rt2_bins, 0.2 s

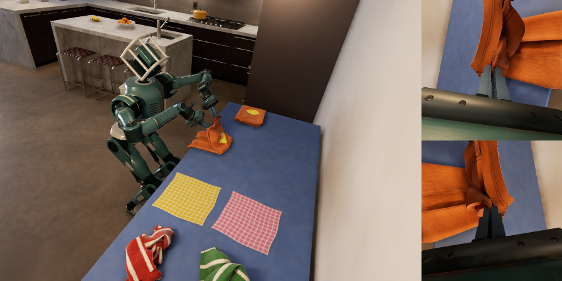R 492 -60 988, 65 44 -61, 68 0 73, 2. L 491 81 988, 66 -43 -62, -69 -1 -73, 5. Base. Camera 904 -1228 1761, -25 78 -57, 92 37 10

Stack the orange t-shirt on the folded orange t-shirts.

0 109 123 117 127 126 128 253 109 123 117 128 124 128 239 128 128 128
